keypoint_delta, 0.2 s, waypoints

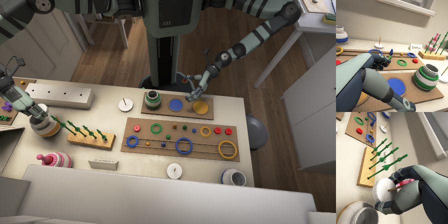R -450 556 293, 0 100 -1, 74 -1 -67, 47, tips 13 7 104, 20 68 105, 5 67 105, -9 36 47. L 95 629 456, -88 48 -1, -2 -1 100, 81, tips 13 13 101, 18 -93 101, 4 -94 102, -10 -96 99. Base. Camera 1478, 2 88 47, 100 -2 0

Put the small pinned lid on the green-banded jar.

R548495526501499479498500525t501518498i499490499m500492498r500499501 L436543486478462486489461487t500503499i500498499m500499499r500500500 B500499501
